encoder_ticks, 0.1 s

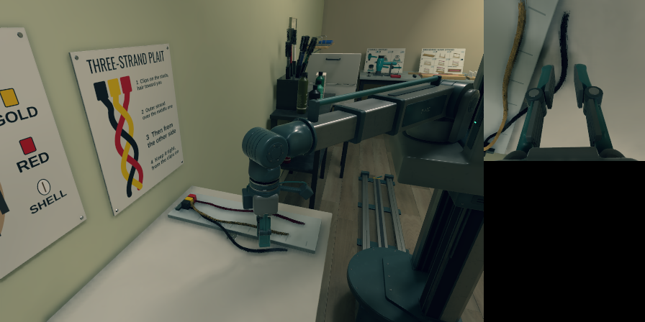R joints -54 90 123 123 0 -90 28, 462 573 829, 0 0 -100, -44 90 0, 22. Torso joints 567. Base. Camera 313 1060 1271, 34 -83 -43, -93 -37 -2
1430,3071,123,123,2047,1022,2367,22,567,0,0,2048

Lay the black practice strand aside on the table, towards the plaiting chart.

1431,3068,123,123,2050,1028,2367,22,567,0,0,2048
